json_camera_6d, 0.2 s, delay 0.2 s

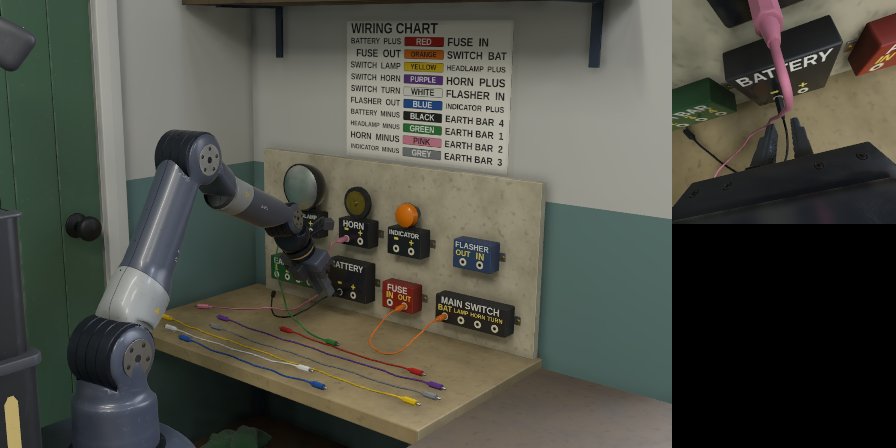R -28 147 1990, 38 70 61, 76 14 -64, 22. Base. Camera 1432, 0 -98 -22
{"arm": {"position": [-0.028, 0.147, 1.990], "rotation": [0.534, -0.699, 0.476, 0.757, 0.143, -0.638], "gripper": 0.022}, "base": [0.000, 0.000, 0.000]}

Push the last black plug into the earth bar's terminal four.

{"arm": {"position": [-0.090, 0.130, 1.918], "rotation": [0.508, -0.716, 0.479, 0.779, 0.145, -0.611], "gripper": 0.035}, "base": [0.000, 0.000, 0.000]}
